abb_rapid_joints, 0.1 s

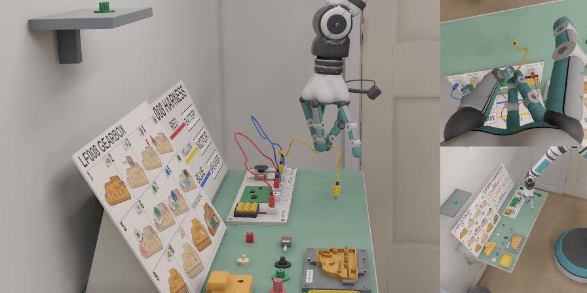R joints 1 41 104 3 29 -14, 608 -2 143, 9 2 -100, 98 18 10, 0, tips 0 -9 149, 94 -30 143, 5 2 150, -5 4 150, -94 -30 143. Torso joints 778. Camera 1033 1455 521, -14 -96 -24, -99 15 -4
MoveAbsJ [1.0,41.2,104.2,3.0,29.2,-13.9], vmax, fine, tool0;
g_MoveTo 0.0;
Set_thumb [0.0,-9.2,149.1];
Set_index [93.8,-30.4,143.0];
Set_middle [5.4,2.3,149.5];
Set_ring [-5.3,3.6,150.1];
Set_little [-93.6,-30.3,143.4];
Set_torso [777.9];

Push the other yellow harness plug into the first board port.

MoveAbsJ [0.8,41.0,104.2,2.6,29.7,-13.9], vmax, fine, tool0;
Set_thumb [0.0,1.7,143.0];
Set_index [93.5,-30.2,143.2];
Set_middle [-2.1,-3.0,144.8];
Set_ring [2.4,-2.6,145.6];
Set_little [-93.5,-30.2,143.5];
